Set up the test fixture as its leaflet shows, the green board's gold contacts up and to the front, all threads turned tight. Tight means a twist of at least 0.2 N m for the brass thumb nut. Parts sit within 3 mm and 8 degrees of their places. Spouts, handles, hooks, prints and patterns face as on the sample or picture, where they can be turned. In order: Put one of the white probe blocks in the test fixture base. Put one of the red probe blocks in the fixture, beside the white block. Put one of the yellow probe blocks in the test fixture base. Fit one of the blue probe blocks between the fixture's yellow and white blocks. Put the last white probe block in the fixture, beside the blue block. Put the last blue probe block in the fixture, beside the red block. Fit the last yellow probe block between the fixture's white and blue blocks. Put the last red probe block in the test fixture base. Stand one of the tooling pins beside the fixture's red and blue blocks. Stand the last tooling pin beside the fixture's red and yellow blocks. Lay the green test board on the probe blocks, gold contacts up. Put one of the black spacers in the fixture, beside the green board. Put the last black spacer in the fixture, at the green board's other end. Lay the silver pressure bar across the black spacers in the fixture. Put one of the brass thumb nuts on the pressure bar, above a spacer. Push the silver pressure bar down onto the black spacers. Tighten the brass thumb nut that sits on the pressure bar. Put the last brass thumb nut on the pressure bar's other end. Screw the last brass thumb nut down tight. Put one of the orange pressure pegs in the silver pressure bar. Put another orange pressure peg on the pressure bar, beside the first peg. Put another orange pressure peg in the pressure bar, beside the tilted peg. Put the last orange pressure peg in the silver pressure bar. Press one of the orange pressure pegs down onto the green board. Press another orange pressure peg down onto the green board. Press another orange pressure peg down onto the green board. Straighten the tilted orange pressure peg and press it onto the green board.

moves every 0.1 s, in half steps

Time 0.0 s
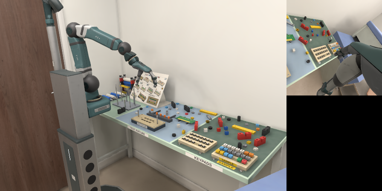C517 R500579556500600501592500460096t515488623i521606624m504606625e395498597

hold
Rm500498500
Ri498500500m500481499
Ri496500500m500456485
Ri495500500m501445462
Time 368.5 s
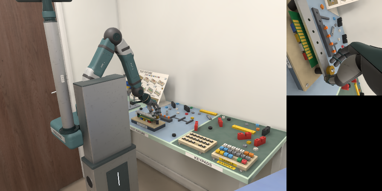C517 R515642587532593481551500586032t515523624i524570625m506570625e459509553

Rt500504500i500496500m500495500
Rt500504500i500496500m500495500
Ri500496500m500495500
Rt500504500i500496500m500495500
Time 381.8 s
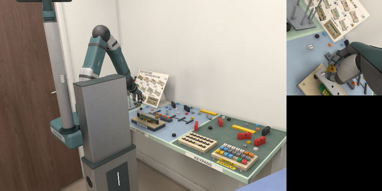C517 R483633623500600500557500582018t515529624i524561626m507562625e443505559

R501510498506508502500
R499518497506508502500
R499526497
R498526499502502501500
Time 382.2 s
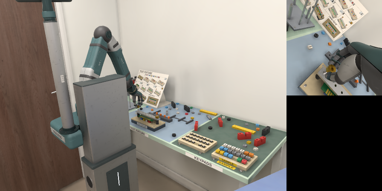C517 R483636622499600503561498579018t515529624i524561626m507562625e445507562

R500522500
R500520500
R500518500
hold
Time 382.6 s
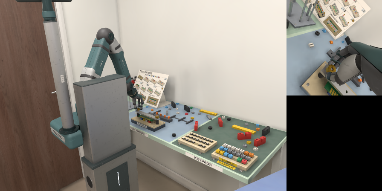C517 R483641622499600504561498579018t515528624i524561626m507562625e447509565

R500502500
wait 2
Rt502509498i499495498m499497499
Rt501503500i500498500m500499500
Rt500499500i500501500m500501500
Rt500497500i500503500m500503500
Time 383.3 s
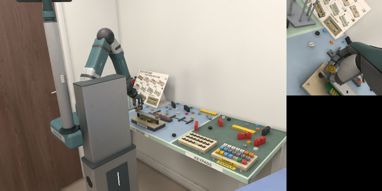C517 R483641622499600504561498579020t515527625i525561626m507563625e447509565

Rt500495500i500505500m500505500
Rt500487500i500517499m500513500
Rt500491500i499514500
Rt500495500i499509500
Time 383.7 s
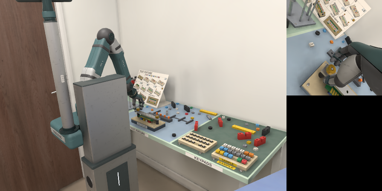C517 R483641622499600504561498579044t515517625i524576626m506575625e447509565

Ri500501500
Rt500501500
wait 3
R502504504496494499500
R504506505492490497500
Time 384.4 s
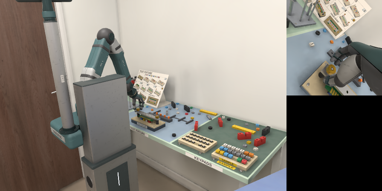C517 R483641623499600503560498580044t515517625i524576625m506576625e447510566

hold
R502502501
R500500500
hold
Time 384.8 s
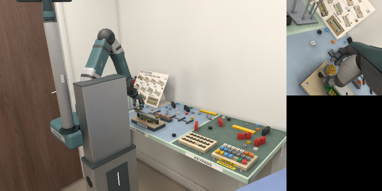C517 R483642623500600500558500582044t515517625i524576625m506576625e448510566

R502500501
R506500506
R507498514
R497498527500496500500
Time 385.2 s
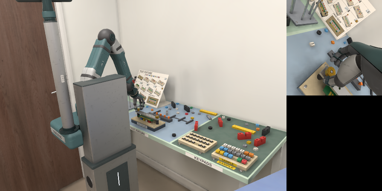C517 R484642625500600500558500582045t515516625i524576625m506576625e448510567

R488500536500492500500
R498500539
R518500538t501505500
R535500523500504500500t500507499
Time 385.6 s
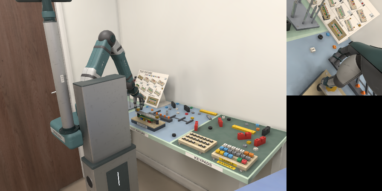C517 R485642632500600500555500583048t519513625i524576625m506576625e448512570

R540500505500506500500t497508499
R535500483500508500500
R523500465500508500500t492501500
R500500460t493497500
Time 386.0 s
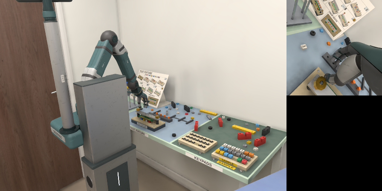C517 R492642629500600500560500580037t515524624i524576625m506576625e451513569

R481502461t495495500
R466502475500496500500t498493501
R460502495500494500500t501493501
R465502517500492500500t504494501
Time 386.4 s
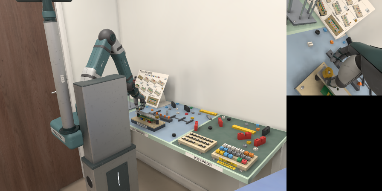C517 R485642625500600500558500582045t508516624i524576625m506576625e449511567

R475500534500490500500t506496501
R497500541t507500500
R518500538t506504500
R532500524500504500500t504508500
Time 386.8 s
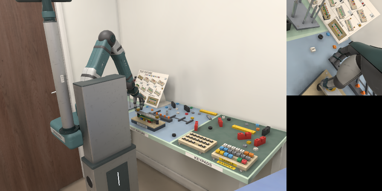C517 R485642632500600500555500584052t519509625i524576625m506576625e448512570

R542498506500508500500t500511500
R537500484500508500500t495510499
R525500466500508500500t492506499
R500502460t490500500
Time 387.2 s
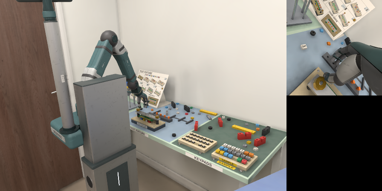C517 R492642629500600500560500580036t518525623i524576625m506576625e451513569

R479502462t492495501
R465502477500496500500t495492501
R458502494500494500500t499490501
R464502514500492500500t503491501
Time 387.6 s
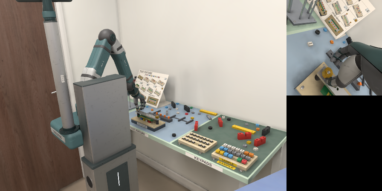C517 R485642625500600500558500582044t507517624i524576625m506576625e449511567

R475500534500490500500t507494501
R497500541t509499501
R517500540t508504500
R532500524500504500500t505508500
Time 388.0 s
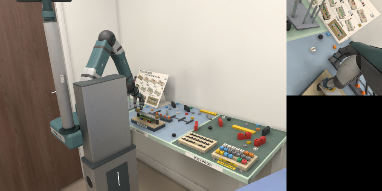C517 R485642632500600499555501584052t519509625i524576625m506576625e448512570

R542500506501508498500t500510500
R537500484501510498500t496509500
R525500466500508500500t493505500
R502502458t491500500
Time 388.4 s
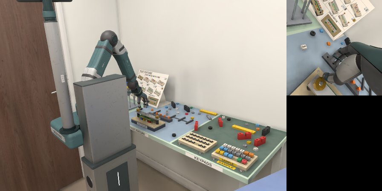C517 R492642629500600500560500580036t519525624i524576625m506576625e451513569

R481502461t492495500
R463502476500496500500t494491500
R458502494500494500500t498489501
R463502516500492500500t503491501
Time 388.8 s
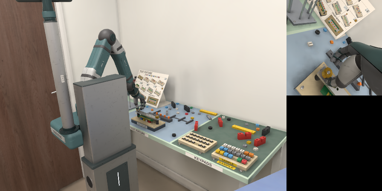C517 R485642625500600500558500582044t508517624i524576625m506576625e449511567

R475502534500492500500t506495501
R495500540500494500500t508499501
R516500537t507504500
R532500524500504500500t505508500
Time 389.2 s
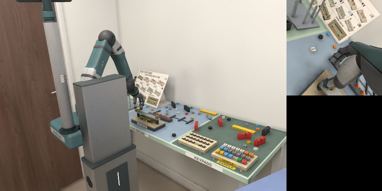C517 R485642632500600500555500584052t519509625i524576625m506576625e448512570

R542500506500508500500t501510500
R539500485500508500500t496510500
R527500467500508500500t492506500
R500500460t490500500
